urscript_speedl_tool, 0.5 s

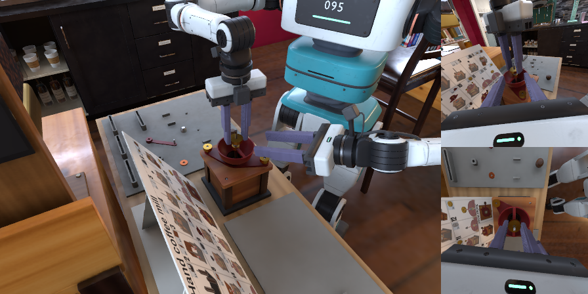R 26 475 576, 1 100 0, 95 -1 32, 35. L 95 464 534, -82 29 49, 51 0 86, 54. Base. Camera 1455, -2 66 75, 100 3 0

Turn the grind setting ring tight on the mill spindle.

speedl(in_tool([0.000, 0.000, 0.004, 0.00, 0.00, 1.53]), a=5) # right
rq_move(253) # right
speedl(in_tool([0.000, 0.000, 0.000, 0.00, 0.00, 0.00]), a=5) # left
rq_move(147) # left
set_base([0.000, 0.000, 0.000])
